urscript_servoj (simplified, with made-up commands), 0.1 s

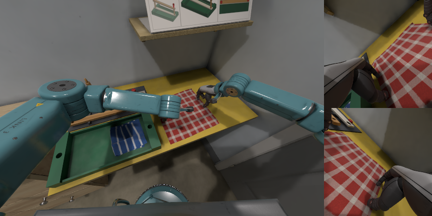R joints 71 54 -70 102 53 -55 31, 581 -240 17, 0 0 -100, 94 35 0, 28, tips 15 17 125, 15 76 125, 7 44 74. L joints 90 6 -99 100 43 -99 116, 495 -12 19, 0 0 -100, -94 -35 0, 27, tips 15 -18 124, 15 -76 125, 6 -43 74. Torso joints 211. Base. Head -2 52. Camera 185 -3 476, 62 -2 -79, -4 -100 0
right: servoj([1.2407, 0.9386, -1.2219, 1.7746, 0.9314, -0.9560, 0.5386])
right: rq_move(181)
right: set_thumb([0.015, 0.017, 0.125])
right: set_index([0.015, 0.076, 0.125])
right: set_middle([0.007, 0.044, 0.074])
left: servoj([1.5727, 0.1007, -1.7271, 1.7388, 0.7489, -1.7254, 2.0211])
left: rq_move(183)
left: set_thumb([0.015, -0.018, 0.124])
left: set_index([0.015, -0.076, 0.125])
left: set_middle([0.006, -0.043, 0.074])
set_torso([0.211])
set_base([0.000, 0.000, 0.0000])
set_head([-0.0355, 0.9075])

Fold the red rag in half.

right: servoj([1.2299, 0.9324, -1.2246, 1.7617, 0.9214, -0.9420, 0.5375])
right: set_thumb([0.015, 0.018, 0.124])
right: set_index([0.015, 0.075, 0.126])
left: servoj([1.5609, 0.0982, -1.7348, 1.7277, 0.7381, -1.7164, 2.0222])
left: rq_move(182)
left: set_thumb([0.015, -0.017, 0.125])
left: set_index([0.015, -0.077, 0.125])
set_head([-0.0347, 0.9057])
